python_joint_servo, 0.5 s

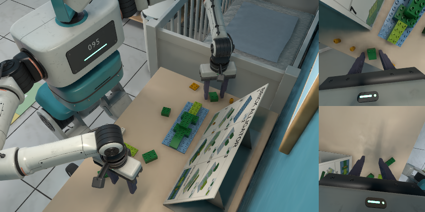R joints 99 48 -94 103 -84 92 -46, 461 -230 118, 0 0 -100, -98 -18 0, 54. L joints 102 58 -116 105 92 -74 -1, 446 304 18, 0 0 -100, -72 -70 0, 54. Torso joints 246. Base. Camera 799 -419 977, -41 45 -79, 77 64 -4
right.servo_j([1.732, 0.845, -1.636, 1.790, -1.458, 1.603, -0.809])
right.gripper.move(0.054)
left.servo_j([1.784, 1.008, -2.018, 1.829, 1.613, -1.287, -0.010])
left.gripper.move(0.054)
torso.move(0.246)
base.move(0.000, 0.000, 0.000)

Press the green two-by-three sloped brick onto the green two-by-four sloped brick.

left.servo_j([1.785, 1.008, -2.018, 1.829, 1.614, -1.288, -0.010])
left.gripper.move(0.014)
